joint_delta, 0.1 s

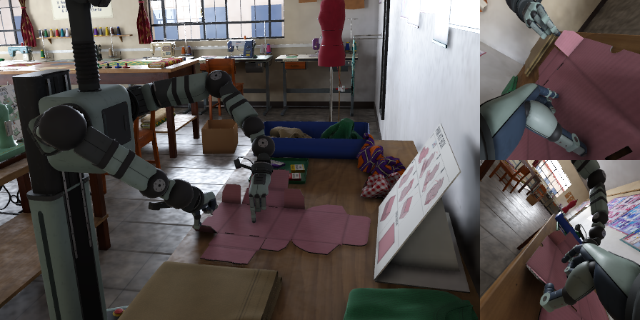R joints 117 49 29 110 -8 -29 -105, 433 -124 52, 4 36 -93, 8 93 36, 32, tips 15 8 91, 13 68 91, 5 37 63, -8 34 56. L joints 104 18 46 79 13 -29 -95, 536 27 10, 1 -1 -100, -9 100 -1, 64, tips 10 14 102, 13 -89 104, 5 -36 63, -9 -34 56. Torso joints 649. Base. Camera 869 -1232 577, -27 92 -29, 96 28 -4

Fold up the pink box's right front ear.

R491471535511497532533495t498504499i500499500m500500500r500500500 L484498498489493496495485t502485504i501501501m500500500r500500500 T499 B500500500
